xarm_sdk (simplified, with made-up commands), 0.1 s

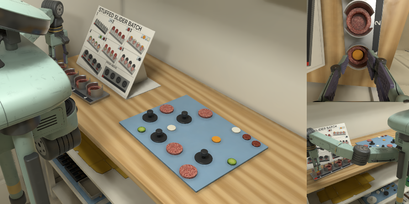R 508 558 66, 0 0 -100, -99 -11 0, 46. Base. Camera -61 -776 757, 54 64 -54, 77 -64 2
arm.set_servo_cartesian([508.0, 557.8, 66.2, -179.9, 0.0, -83.9])
arm.set_gripper_position(323)
base.move(0.0, 0.0, 0.0)

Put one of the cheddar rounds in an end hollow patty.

arm.set_servo_cartesian([508.2, 554.9, 74.2, -179.9, 0.0, -84.4])
